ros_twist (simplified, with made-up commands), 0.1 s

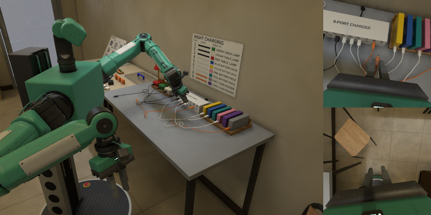R 427 -485 216, 21 -14 -97, -57 -82 0, 25. L 576 355 118, 38 33 -87, 65 -76 -1, 12. Base. Camera 605 -951 723, -12 88 -45, 99 13 1

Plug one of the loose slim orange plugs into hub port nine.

right_twist: {linear: {x: 0.000, y: 0.000, z: 0.000}, angular: {x: 0.00, y: 0.00, z: 0.00}}
right_gripper: {position: 0.025}
left_twist: {linear: {x: 0.091, y: 0.014, z: -0.139}, angular: {x: 0.00, y: 0.00, z: 0.00}}
left_gripper: {position: 0.000}
cmd_vel: {linear: {x: 0.000, y: 0.000}, angular: {z: 0.00}}
